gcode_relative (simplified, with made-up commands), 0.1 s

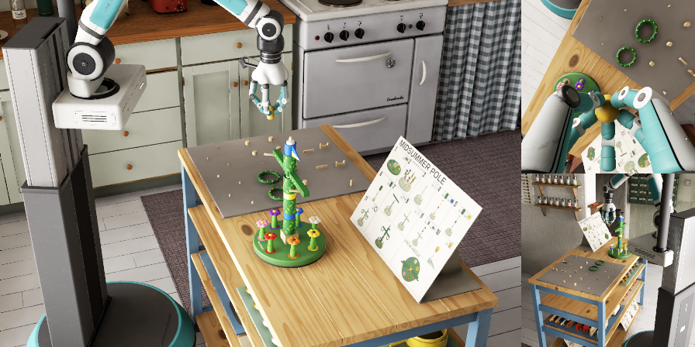R 585 -16 1148, 0 1 -100, 99 11 0, 23, tips 0 -20 146, 18 -6 146, 11 15 146, -12 16 146, -20 -7 146. Base. Camera 740 -1981 2073, -8 86 -50, 100 9 -1

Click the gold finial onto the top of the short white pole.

G91 G1 X4.1 Y-18.7 Z12.9 A0.0 B0.0 C0.0 S8.4
